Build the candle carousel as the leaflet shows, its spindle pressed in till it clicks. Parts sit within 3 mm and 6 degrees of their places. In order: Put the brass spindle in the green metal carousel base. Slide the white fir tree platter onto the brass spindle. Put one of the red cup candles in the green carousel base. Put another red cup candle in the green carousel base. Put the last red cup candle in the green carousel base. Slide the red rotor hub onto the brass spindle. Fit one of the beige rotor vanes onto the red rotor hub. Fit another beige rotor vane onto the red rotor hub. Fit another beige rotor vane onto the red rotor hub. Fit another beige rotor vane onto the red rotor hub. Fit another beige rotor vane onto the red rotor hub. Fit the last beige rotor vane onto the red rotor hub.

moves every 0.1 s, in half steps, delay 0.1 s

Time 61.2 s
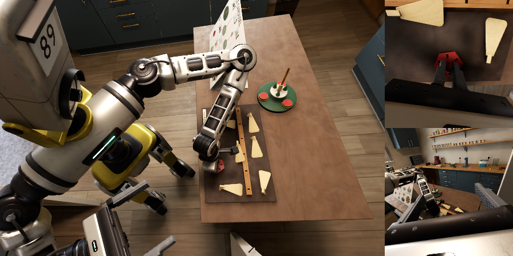C562 R473592253583507555555485418110e393647199 L501688299515599497479500402015e523611362

L532452533499494496500
L551442555499490496500
L564442569498486494500
L572440576497486492500
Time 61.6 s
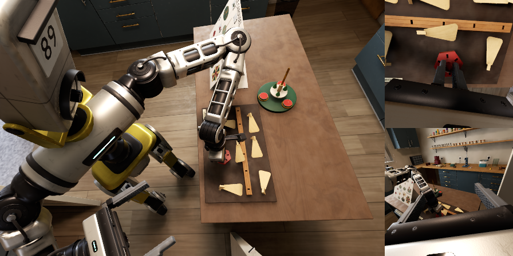C562 R473592253583507555555485418110e394647199 L510677308518598496485499401015e520605374

L573440578498486491500
L574442577498486494500
L574444577499486496500
L573444578500486497500
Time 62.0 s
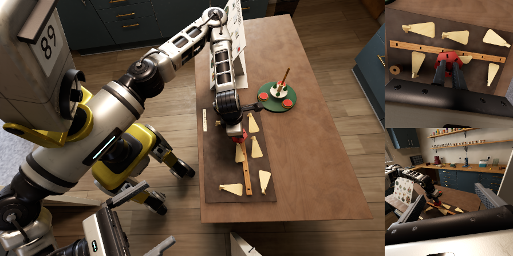C562 R473592253583507555555485418110e394647199 L526664326524597496496497400015e504601396

L573444578500486497500
L573448578501486502500
L574448579501486504500
L574450579501484504500
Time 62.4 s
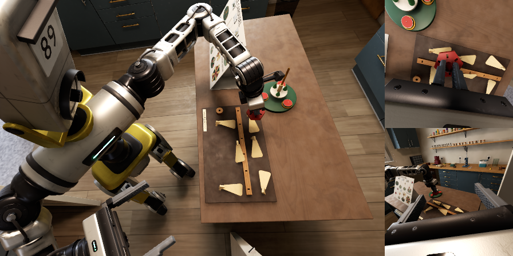C562 R473592253583507555555485418110e394647199 L542652343523597499506497400015e493601405

L572450581502484506500
L572452581502486506500
L572454576502486506500
L562460566502488506500
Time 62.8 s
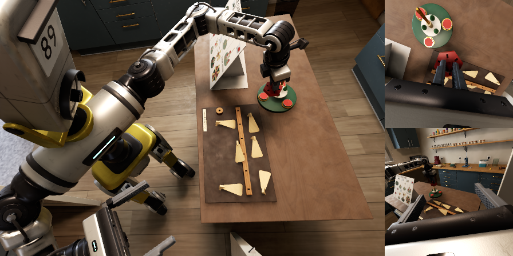C562 R473592253583507555555485418110e394647199 L559641361518598501518498402015e493601406

L547468553504490505500
L526482528
hold
L502500499500500500500
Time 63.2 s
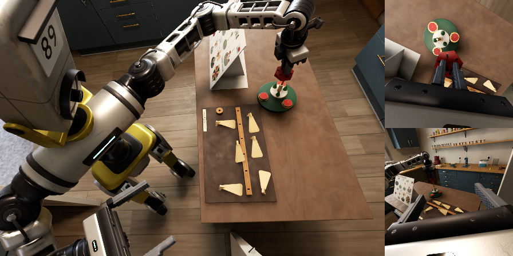C562 R473592253583507555555485418110e394647199 L567635370515599503524500403015e498599402

L500502500
L500502500
hold
hold
L516500518
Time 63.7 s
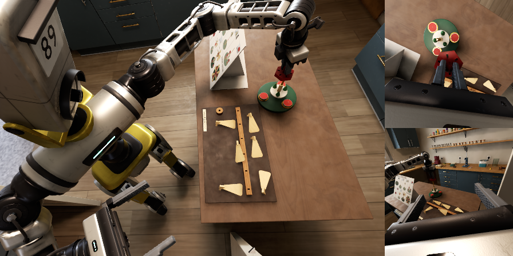C562 R473592253583507555555485418110e394647199 L567635370515599503524500403015e498599402

L531502539
L536502548
L536504548
L527510533
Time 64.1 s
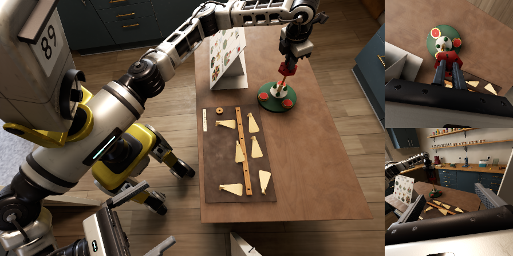C562 R473592253583507555555485418110e394647199 L572636377514599503524499403015e499599401

L513518518
L506520508
L501520502
L500518500
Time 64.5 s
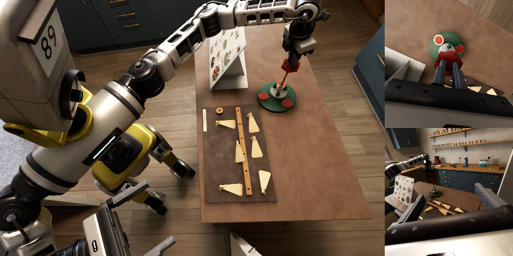C562 R473592253583507555555485418110e394647199 L576639382515599503524500403015e500599400

L500516500
L500518500
L500524500
L500526500
